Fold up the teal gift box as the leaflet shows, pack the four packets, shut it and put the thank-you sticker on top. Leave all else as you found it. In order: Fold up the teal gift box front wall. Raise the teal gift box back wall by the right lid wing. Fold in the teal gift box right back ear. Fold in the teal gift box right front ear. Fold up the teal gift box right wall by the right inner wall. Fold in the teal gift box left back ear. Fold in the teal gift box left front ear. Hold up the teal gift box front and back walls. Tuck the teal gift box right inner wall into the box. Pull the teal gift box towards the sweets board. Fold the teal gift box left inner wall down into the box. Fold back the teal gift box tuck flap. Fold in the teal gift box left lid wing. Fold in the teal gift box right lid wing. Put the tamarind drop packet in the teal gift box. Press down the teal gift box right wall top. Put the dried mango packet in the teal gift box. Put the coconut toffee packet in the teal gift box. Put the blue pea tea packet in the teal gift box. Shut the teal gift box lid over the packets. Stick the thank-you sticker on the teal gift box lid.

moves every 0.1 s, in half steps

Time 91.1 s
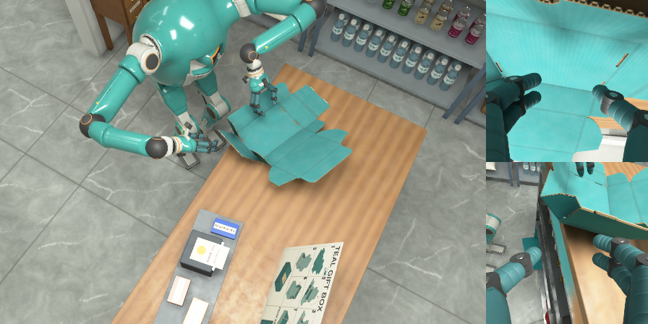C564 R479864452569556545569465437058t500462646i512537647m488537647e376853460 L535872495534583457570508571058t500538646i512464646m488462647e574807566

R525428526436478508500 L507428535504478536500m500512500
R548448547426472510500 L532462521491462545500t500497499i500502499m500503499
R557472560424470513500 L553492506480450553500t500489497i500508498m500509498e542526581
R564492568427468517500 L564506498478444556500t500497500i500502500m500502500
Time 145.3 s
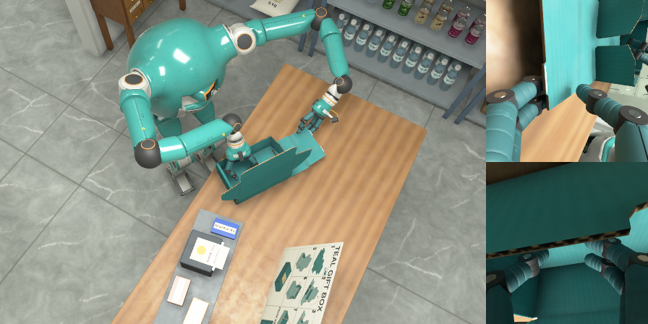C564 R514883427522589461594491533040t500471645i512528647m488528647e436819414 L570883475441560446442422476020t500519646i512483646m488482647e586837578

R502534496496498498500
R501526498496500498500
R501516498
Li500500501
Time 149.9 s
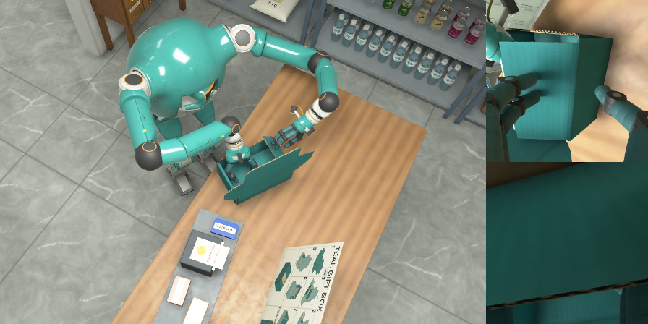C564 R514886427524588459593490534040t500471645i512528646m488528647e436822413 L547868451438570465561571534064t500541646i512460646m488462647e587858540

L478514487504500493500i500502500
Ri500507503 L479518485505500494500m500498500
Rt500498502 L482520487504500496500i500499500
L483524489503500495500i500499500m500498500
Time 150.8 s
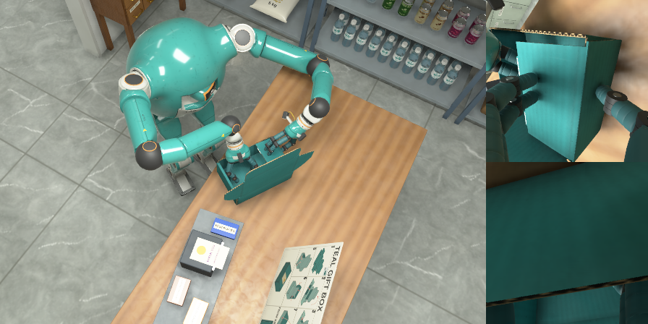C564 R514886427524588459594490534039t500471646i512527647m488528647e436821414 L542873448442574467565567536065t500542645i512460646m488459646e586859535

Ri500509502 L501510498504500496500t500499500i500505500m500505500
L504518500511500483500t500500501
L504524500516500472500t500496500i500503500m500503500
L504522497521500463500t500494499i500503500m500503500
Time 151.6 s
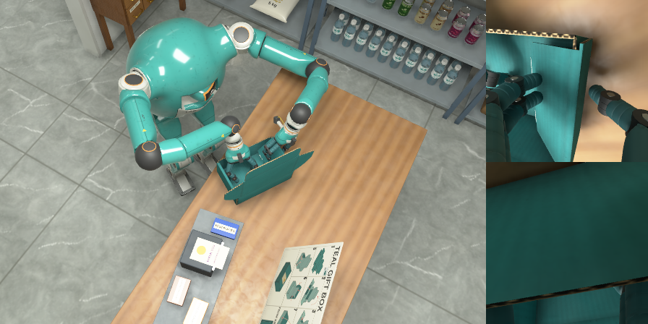C564 R514886427525588459593490534040t500471645i512527647m488528647e436822413 L543880449474595485584530546052t500534645i512465646m488465646e582850522

L504520500518500469500t500496500i500506500m500506500e483472462
L510514503513500478500t500496500i500506500m500506500e489476477
L512512504509500482500t500496499i500505499m500505499e495480488
Ri500510502 L510510503507500486500t500496499i500505499m500505499e496480491
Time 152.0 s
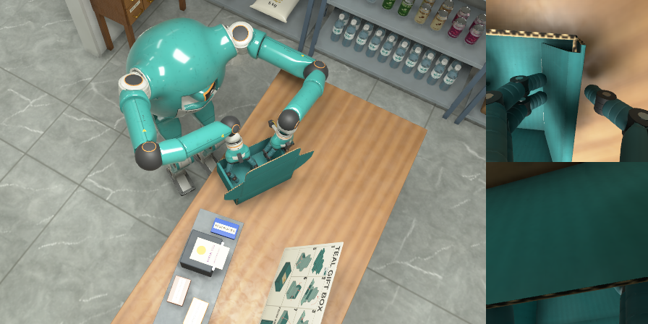C564 R514886427525588459593490534040t500471645i512528646m488528647e436822413 L545884450496600497587505548041t500528645i512470646m488470646e580844516

L506506501504500491500t500496500i500505500m500505500e496484494
L504504500t500496500i500505500m500505500
L503502499501500498500t500496500i500505500m500505500
Lt500495499i500507499m500507499
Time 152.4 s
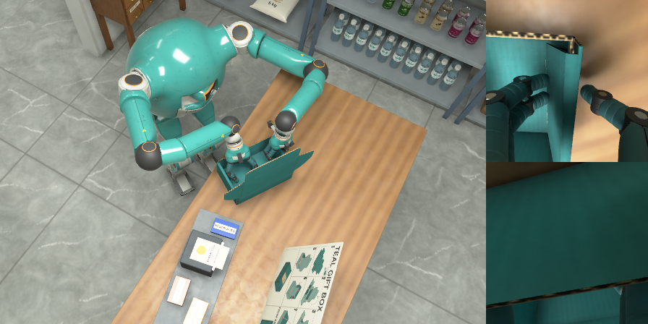C564 R514886427525588459593490534040t500471645i512528646m488528647e436822413 L545884450500600499587500548033t500523644i512473646m488473646e579842515

L504502500501500503500t500494499i500508499m500508499
Ri500510502 L506502501498500508500t500494498i500508498m500509498e508496515
Rt500496501i500510502 L508502502494500513500t500494498i500509498m500509498e514496525
L508500502491500518500t500495498i500510498m500510498
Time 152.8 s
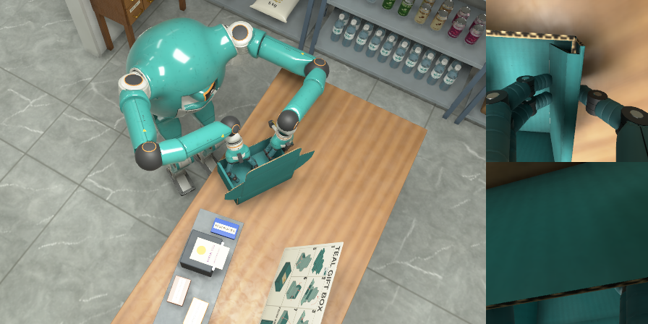C564 R514886427525588459593489534039t500472645i512529647m488528647e436822413 L545884450495600497587506548023t500517643i512477646m488477646e581841518

L506498501491500518500t500495499i500510498m500510498
L506496501493500514500t500494499i500510498m500511498
Rt500494502 L504498500498500504500t500493498i500511497m500511497
Ri500507502 L501500498505500489500t500492497i500513496m500513496
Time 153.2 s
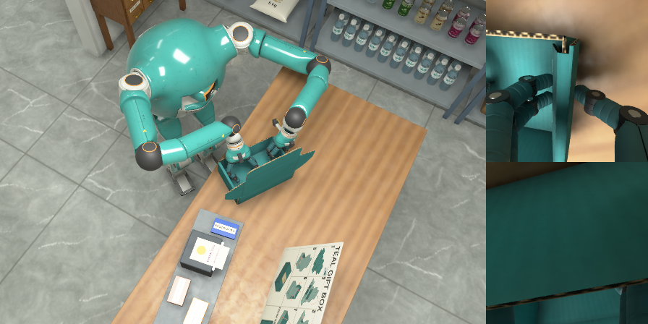C564 R514886427525588459593489534040t500472645i512530647m488528647e436822413 L546884450486599492586516548020t500515643i512478646m488478647e583843521

Ri500506502 L499502497511500479500t500491497i500514496m500514496
Rt500493501 L499504497513498475500t500490496
Ri500505502 Lt500488495m500514496
Rt500492501 L504504500499500502500t500486494i500513496
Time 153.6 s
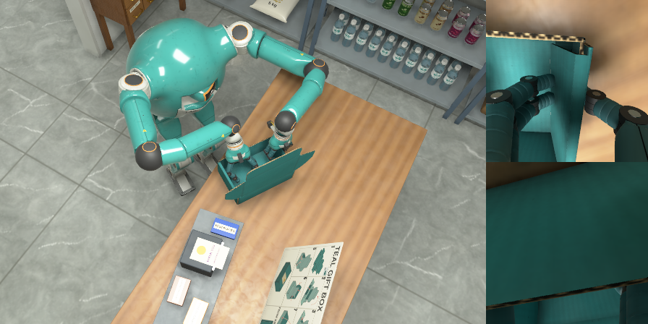C564 R514886427525588459593489534040t500472645i512530647m488528647e436822413 L545884450500600499587500549020t500517644i512480646m488480646e579840515

Ri500504502 L508502502493500514500t500485493i500513496
L508502502490500520500t500484493i500514496m500514495
Ri500504501 L506502501495500511500i500515495m500516495
L503502499505500494500
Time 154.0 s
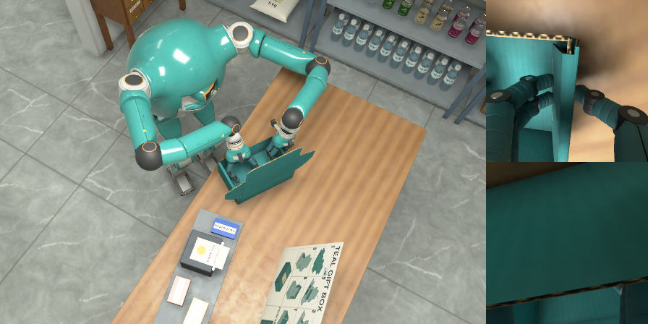C564 R515886427525588459593489534041t500471645i512529647m488528647e436822413 L546884450490599494587511548019t500515643i512479646m488479647e582843520

Ri500504501 L499504497513500479500t500485493i500517494m500518494
Rt500493502 L499506497513500475500t500484492i500518493m500518493e479478465
Ri500503501 L501508498512500477500e479472467
L503510499512500481500t500482491i500516495m500516494e483474476
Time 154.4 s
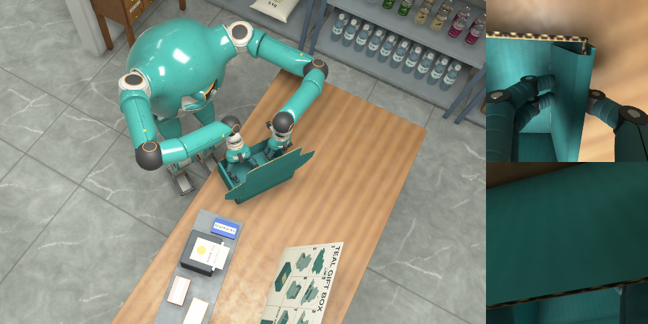C564 R514886427525588459593489534041t500471645i512530647m488528647e436822414 L545884450503600501588496548019t500516644i512481645m488481646e578838513

Ri500502501 L504510500508498488500e488484483
hold
Ri500501501 L506510501502500496500t500480490i500514496m500514496
Rt500492501
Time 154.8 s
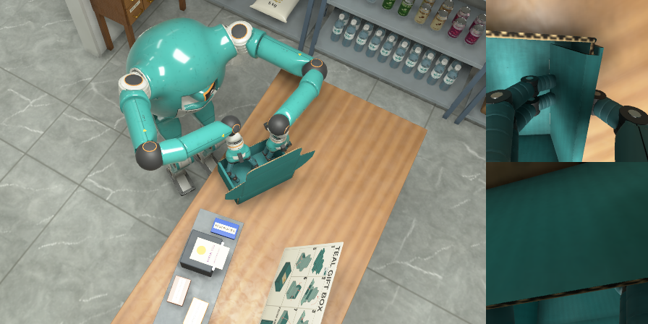C564 R514886427525588459593489534040t500472645i512530647m488528647e437822414 L545884450509599505587490548019t500517644i512481645m488481645e577836511

Ri500501501
Rt500492501i500500501 L506508501500500504500
L508506502495500515500
L510506503492500516500
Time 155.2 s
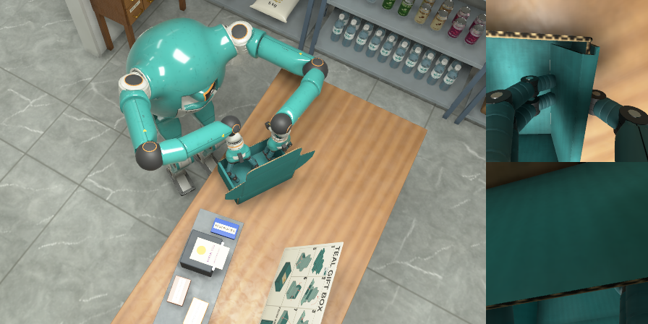C564 R515886427525588459593489534041t500471645i512529647m488528647e437822413 L545884450506600503587493548019t500517644i512481645m488481645e578837514

L507506504496500509500
hold
Ri500500501 L503504499
L503504499499500502500
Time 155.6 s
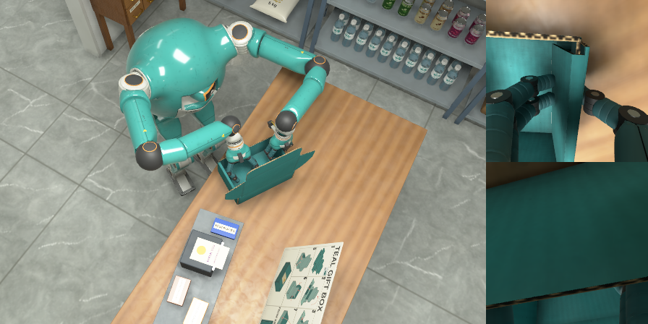C564 R515886427525588459593489534041t500470645i512529647m488528647e436822413 L545884450500600499588501548017t500515643i512481645m488481645e580837516

Rt500494502 L504502500496500507500
Ri500499500 L504502500494500513500
L504500500492500516500
L504498500492500516500
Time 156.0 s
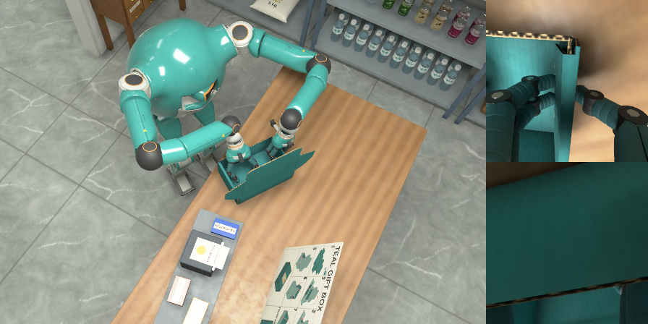C564 R515886427525588459593489534041t500471646i512529647m488528647e437822414 L546884450491599495587510548015t500513642i512482645m488482645e582839520

Rt500494501 L503498499494500513500t500483492i500515495m500515495
Rt500495501 L499498497499500502500
L497498496506500487500
Ri500499500 L496500496511500479500t500484492i500513496m500513496
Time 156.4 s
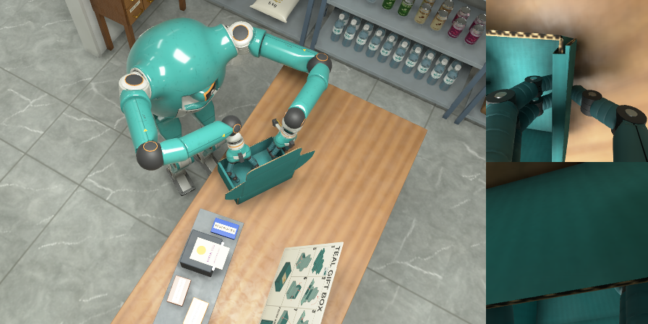C564 R515886427525588459594490534041t500470646i512529647m488528647e437822414 L546884450488599493587513548009t500511642i512485645m488485645e582840521

Rt500496501 L494502495513500475500
Ri500498500
L499502497498500504500t500482491
L501500498492500516500
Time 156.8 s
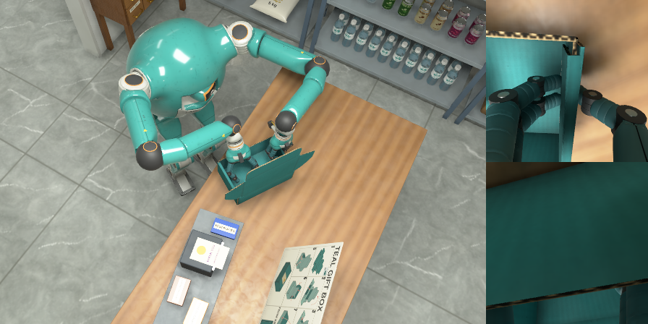C564 R515886427525588459594490534041t500470645i512529646m488528647e437822414 L546884450501600500587500549007t500512643i512488644m488488645e580838517

Rt500496501 L503498499489500521500t500481490
Rt500497501 L499498497495500511500i500509497m500509497
L496500496504500493500t500482491i500510497m500510497
Ri500498500 L494502495510500480500i500511496m500511496e482480469
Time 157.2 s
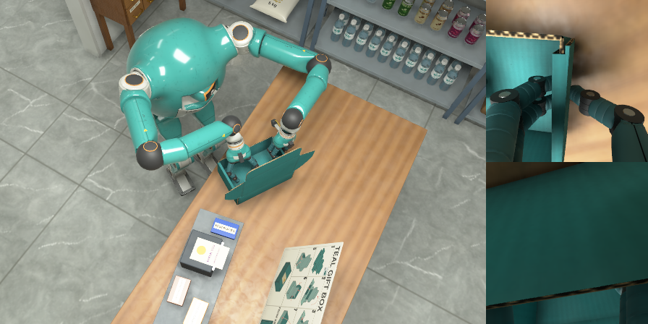C564 R515886427524588459594490534041t500470645i512528646m488528647e437822414 L546884451492600495587510549004t500509642i512488645m488488645e581839519

L494504495513500478500
Rt500498501 L494506495513500478500
L494506495509500482500
Ri500497501 L496506496505500489500
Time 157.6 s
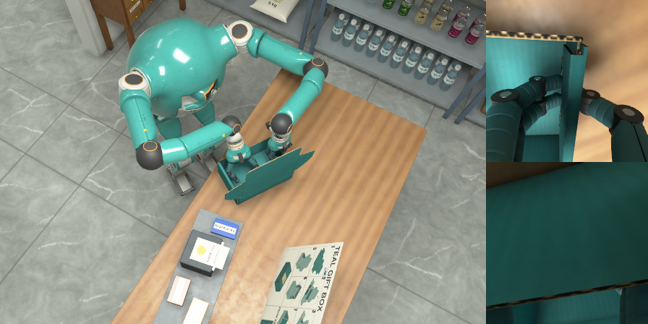C564 R515886427524588459594490534041t500470645i512529646m488528647e437822414 L546884450509600504587490549004t500510643i512489645m488489645e577836512

Rt500498501
hold
hold
Rt500499501i500497500 Lt500490495i500505498m500505498
Lt500499500i500501500m500501500
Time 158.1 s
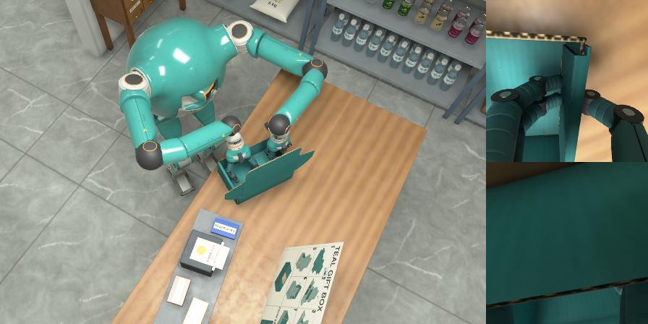C564 R515886427525588459593490534041t500470646i512528647m488528647e436822414 L546884450510599505587488549005t500511643i512489645m488489645e577836511

Lt500501500i500499500m500499500
Lt500502500i500497500m500497500
Lt500503499i500495500m500495500
Lt500508500i500491501m500491501
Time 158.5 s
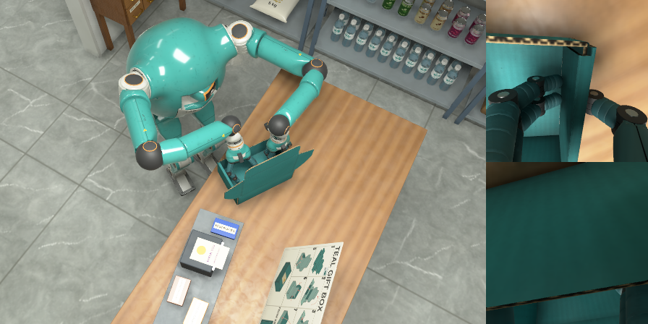C564 R514886427525588459593490534041t500471646i512529647m488528647e437822414 L546885450510599505587488549010t500514644i512487645m488487645e577836511

Lt500513501i500489501m500489501
Rt500499500 Lt500511502i500491501m500491501
Ri500496499 Li500494501m500494501
Lt500502501
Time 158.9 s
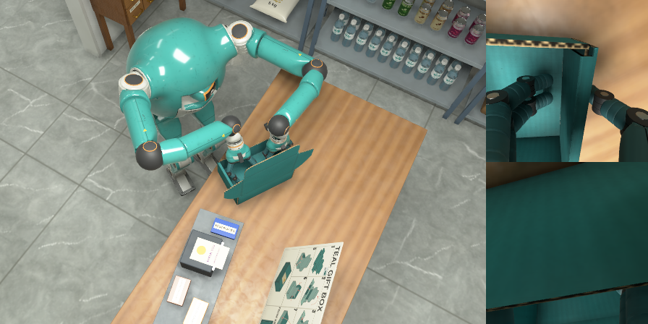C564 R515886427525588459593490534041t500470645i512529647m488528647e437822414 L545885450510599505587488549034t500526645i512476646m488476646e577836511

L504486497497500505500
Rt500500501 L508454497491500518500
Ri500495500 L509432496490500520500i500499500
L508432493e502468510
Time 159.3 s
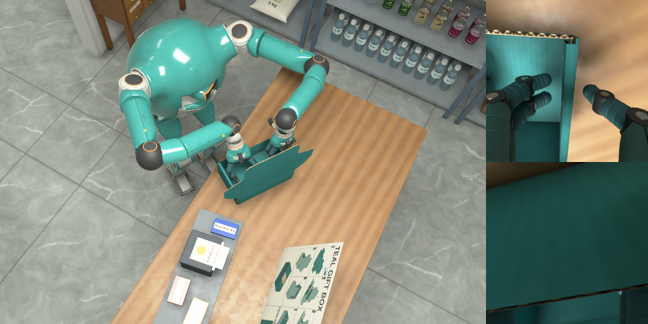C564 R514886427524588459594490534041t500471645i512529646m488528647e437822414 L546877450501600500587499549035t500527645i512475646m488475647e579834515

L505436489e493452501
Ri500495500 L504438488e487442498
L514452498e495452506
L532480512e507474526
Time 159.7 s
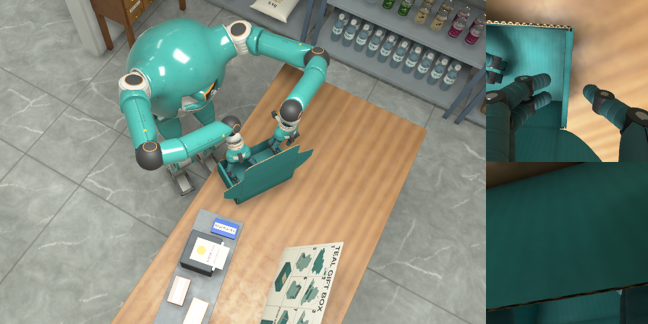C564 R514886427525588459593490534041t500471646i512529647m488528647e437821414 L548863448501600500587500549036t500527645i512474646m488475647e577823515

L535506515499500502500e513494527
Ri500494499 L517520506
L504522500
L501520498
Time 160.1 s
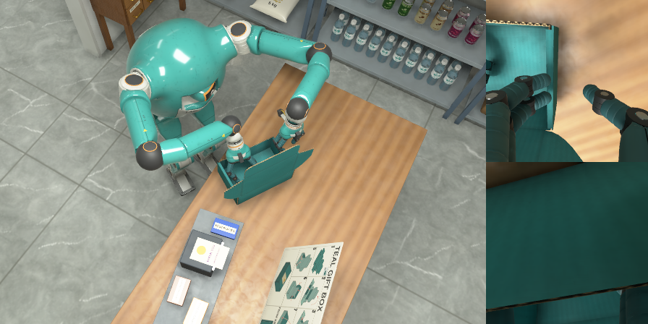C564 R514886427524588459594490534040t500471646i512528647m488528647e437822414 L552866450500600499587500549036t500527645i512474646m488475647e579823519

L501522498
Ri500495500 L501520498
L501518498
L501518498
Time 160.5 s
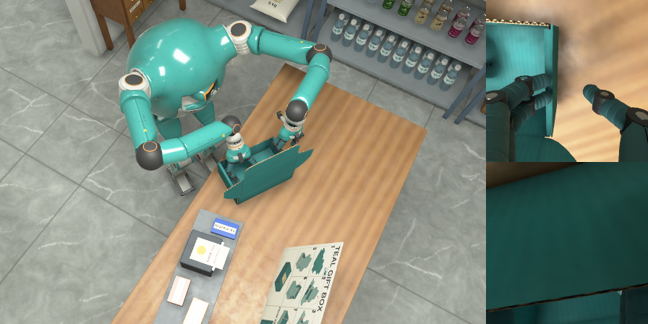C564 R514886427524588459594490534040t500471646i512528646m488528647e437822414 L552869450500600499587501549035t500527645i512475646m488475646e579825519

L503520499i500499501m500498501
L503522499
Li500498502m500497502
Rt500499500 L504520500i500497502m500496502
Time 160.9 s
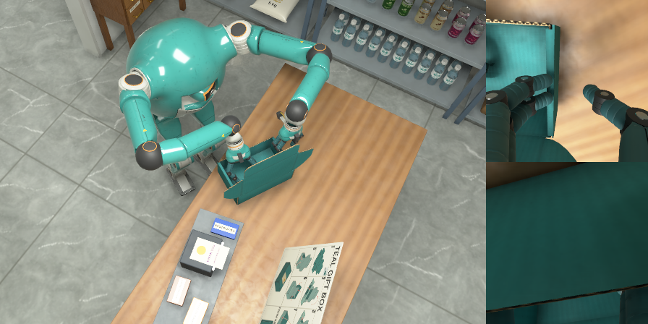C564 R514886427525588459593490534040t500471646i512528647m488528647e437822414 L552869450499600498587502549034t500527645i512476645m488476645e580825520

L504520500
Ri500496500 Li500496502m500495502
hold
Li500496503m500495502
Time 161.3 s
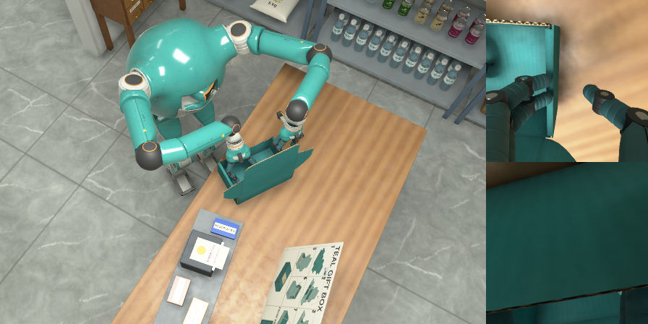C564 R514886427525588459593489534040t500471645i512527647m488528647e436822413 L552869450499600498587502549035t500527645i512475646m488476646e580825520

Li500496503m500494502
R497518496 L506496505504498500500t500509500i500488501m500485502
L512454517504496506500t500514500i500487499m500476502
Ri500497500 L512422513497488523500
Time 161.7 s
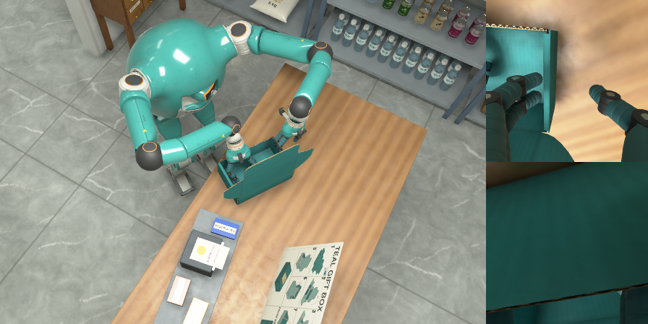C564 R515886427525588459593489534040t500470645i512527646m488528647e436822413 L553866452496600499586504550053t500534646i512465648m488463648e580824521

L512422499493474546500i500495499m500495499e511486532
Rt500500501 L513438488492464561500i500499499m500504499
L513442484491462567500
L511446483491462567500
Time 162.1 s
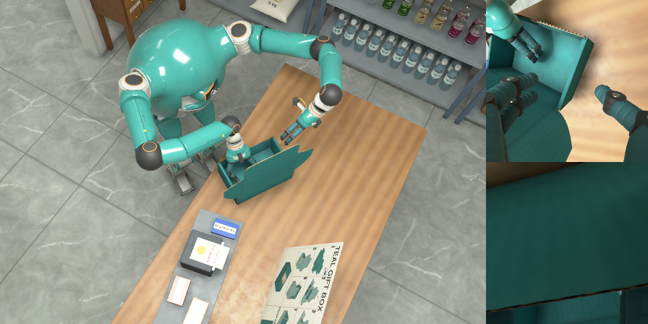C564 R514886427525588459593490534040t500471645i512528646m488528647e436822413 L555848450453587484558544569064t500541645i512460646m488459647e583824528

R497520496 L511446483489462566500m500502500
Ri500497500 L508446484489464566500
L508446484489464566500e518530549
Ri500498500 L513452478490466560500
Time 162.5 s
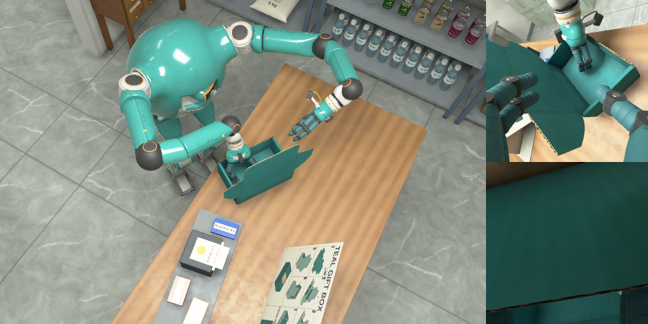C564 R514886427525588459593490534040t500471646i512528646m488528647e436822413 L555837447427558464516566574064t500541645i512460646m488460647e587830537

L522464466492472547500e507536513
L529478452495482531500e497534474
L532494445499494515500e487514446
L527502442
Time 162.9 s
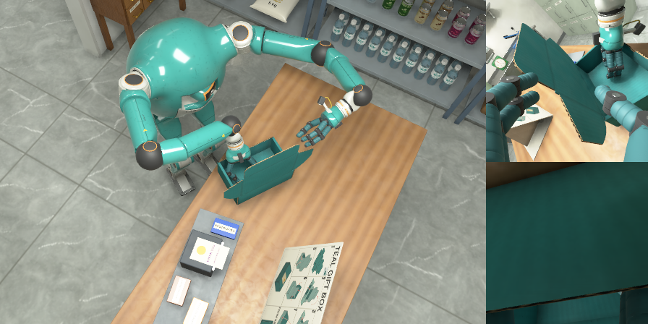C564 R514886427524588459594490534040t500471646i512528646m488528647e437822414 L562831436421537451489569571064t500541645i512460646m488460647e586836533

L515500443
L497504452
L478504464
L466502474
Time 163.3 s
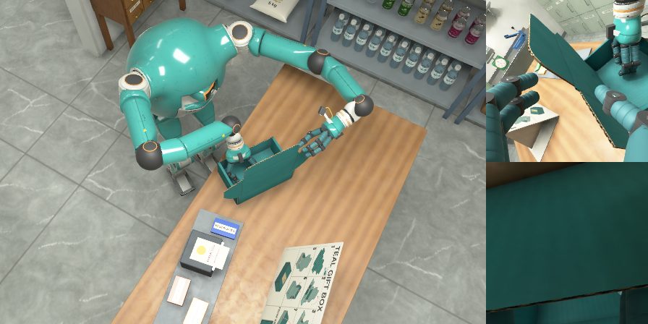C564 R514886427524588459594490534040t500471646i512528646m488528647e437822414 L560831427421538452489569571064t500541645i512460646m488460647e582835522

L461500476
L470502480486504493500
L487502491462516478500
Rt500499500i500498501 L497502501454518470500t500499500i500501500e505504507
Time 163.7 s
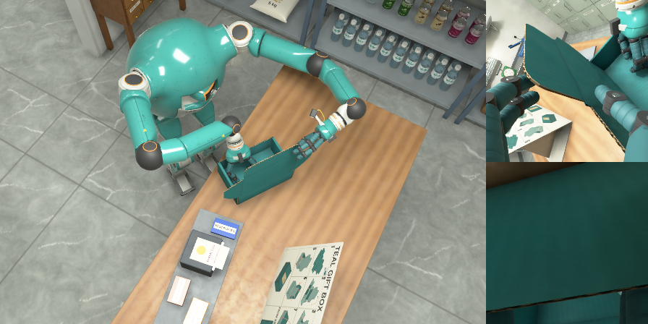C564 R514886427524588459594490534040t500471645i512528646m488528647e437822414 L554831425422537451502581558064t500541645i512460646m488460647e582837520

L497500505463510475500
L495498511469502478500t500497500i500502500m500502500
L495500515468500475500t500494500i500505500m500505500
L493502519462500470500t500489498i500508499m500509499
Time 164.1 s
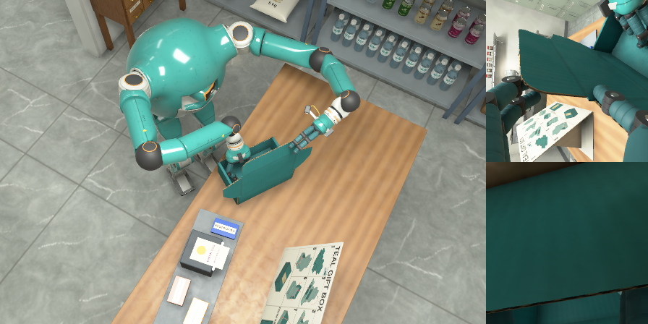C564 R514886427525588459593489534040t500471645i512528646m488528647e436822413 L553830428428539443521591536059t500538646i512461646m488463647e585838527

L493506523456500462500t500483497i500513498m500512498e520510562
L492510525454500461500t500477494i500520497m500516497e520508568
Rt500500501i500499501 L489514521458500463500t500480495i500520497m500513498
L490524520464502469500t500484496i500521497m500511498
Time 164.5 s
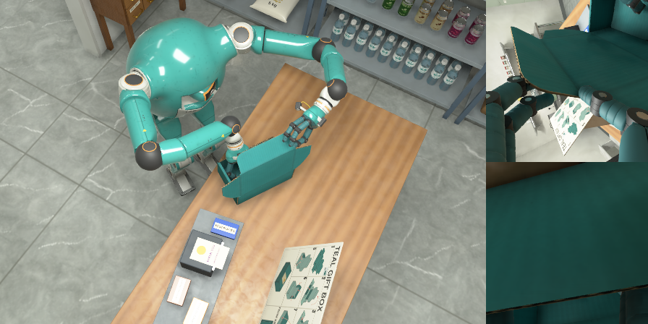C564 R514886427525588459593489534040t500471645i512528647m488528647e436822413 L550832433439537430546589507031t500521642i512468646m488479644e588840540

L490530515470502476500t500493499i500516498m500505500
L493540510482502487500t500498501i500513499m500500501
L495552506501502498500t500503502i500509499m500496502
L497556501514500507500t500507503i500507500m500495502
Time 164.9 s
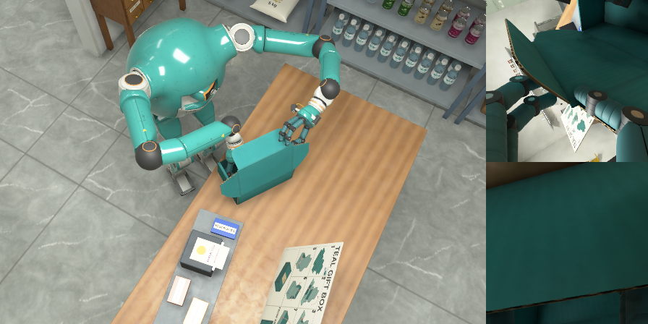C564 R514886427525588459593489534040t500471645i512528647m488528647e436822413 L549838436441534427551586499027t500518643i512468647m488480645e590845548

L502552496517500511500t500507502i500507499m500495501
L502546492515500510500t500510502i500504500m500492501
L501542489516500508500t500510502i500503500m500492501
L498538490513500504500t500508501i500505499m500495501
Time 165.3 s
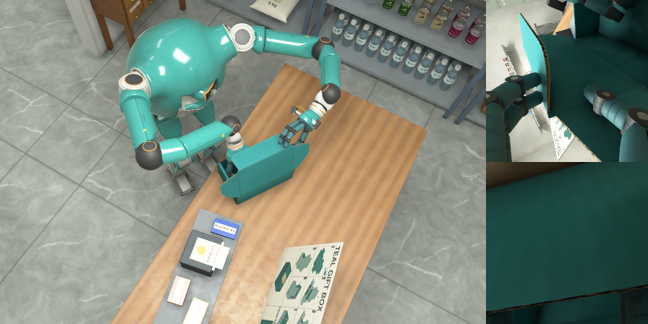C564 R514886427525588459593490534040t500471646i512528647m488528647e436822413 L549843436438535430545589505046t500528645i512464647m488466646e589847547

Ri500500501 L498530490i500507499
L498524490507502499500i500509499m500505500
Li500511499m500509500
Li500512499m500511500
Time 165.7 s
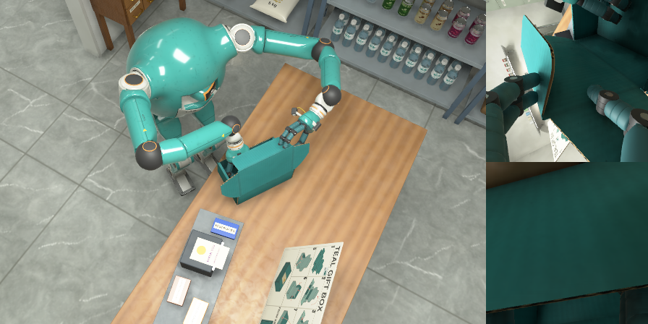C564 R514886427525588459593490534040t500471646i512528647m488528647e436822413 L549845436437535430544590506053t500532645i512463647m488460646e589848547

Li500513498m500513500
L496512494503500495500i500513498m500514500
L496498496496500491500i500513498m500515500e501486503
L498478495489500486500i500513498m500515499
